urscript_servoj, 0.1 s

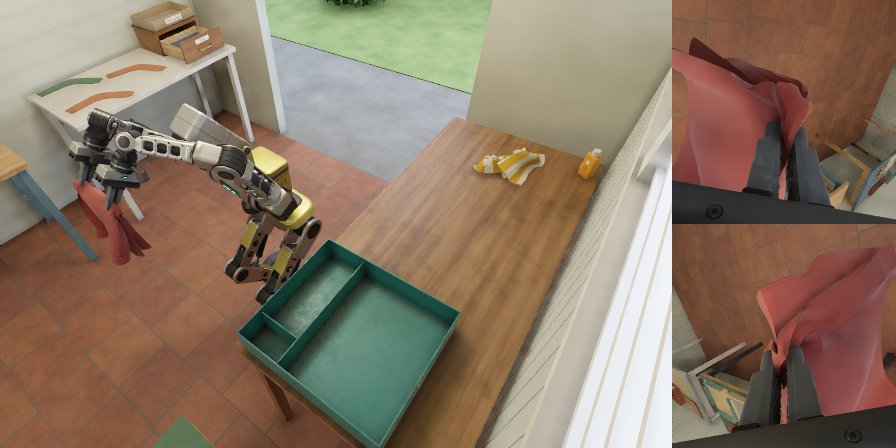R joints 128 40 -73 88 -94 104 137, 483 -206 390, 67 -1 -75, -75 0 -67, 7. L joints 156 -1 -118 66 -55 76 147, 483 -29 389, 67 0 -75, 75 1 67, 8. Torso joints 233. Base. Camera 618 1053 1180, -48 -47 -74, -66 75 -5
servoj([2.2284, 0.6928, -1.2786, 1.5390, -1.6423, 1.8195, 2.3955]) # right
rq_move(238) # right
servoj([2.7246, -0.0185, -2.0662, 1.1539, -0.9618, 1.3304, 2.5646]) # left
rq_move(237) # left
set_torso([0.233])
set_base([0.000, 0.000, 0.0000])

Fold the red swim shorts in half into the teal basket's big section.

servoj([2.2283, 0.6914, -1.2797, 1.5376, -1.6445, 1.8197, 2.3970]) # right
rq_move(243) # right
servoj([2.7243, -0.0171, -2.0669, 1.1547, -0.9634, 1.3296, 2.5631]) # left
rq_move(242) # left
set_base([0.000, 0.000, 0.0062])
